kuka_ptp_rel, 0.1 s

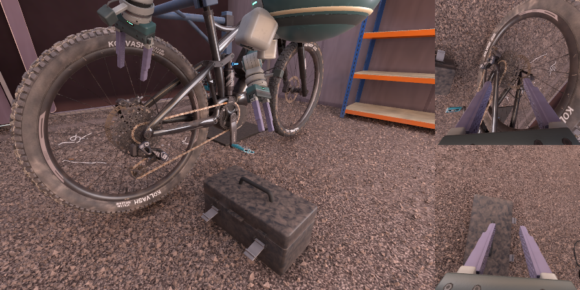R joints 21 48 -83 132 -137 58 -62, 79 -27 443, -19 51 -84, 68 68 26, 45. L joints 82 32 -82 91 75 -61 -44, 461 38 631, 39 -39 -83, 87 -15 47, 60. Torso joints 218. Camera 197 624 675, 6 -91 -41, -100 -6 -1

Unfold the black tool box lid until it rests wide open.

L: PTP_REL {A1 -0.98, A2 -0.32, A3 0.69, A4 -0.53, A5 -0.83, A6 1.09, A7 3.84}
L: GRIP(53.8)
